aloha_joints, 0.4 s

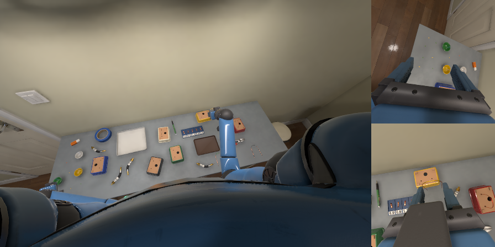R joints 13 0 103 7 -66 -16, 563 -300 161, 61 -3 -79, 3 -100 6, 49. L joints 70 -6 113 0 -72 -150, 231 629 174, 19 54 -82, 95 9 29, 94. Torso joints 801. Base. Head -11 60. Camera 96 -13 910, 49 -10 -87, -19 -98 0
[1.221, -0.111, 1.975, -0.002, -1.251, -2.612, 1.00, 0.220, 0.001, 1.794, 0.114, -1.147, -0.278, 0.52, 0.801, 0.000, 0.000, 0.000, -0.193, 1.048]

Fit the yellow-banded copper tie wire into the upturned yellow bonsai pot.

[1.222, -0.112, 1.976, -0.001, -1.251, -2.613, 1.00, 0.173, 0.061, 1.518, 0.219, -0.821, -0.311, 0.51, 0.801, 0.000, 0.000, 0.000, -0.193, 1.046]
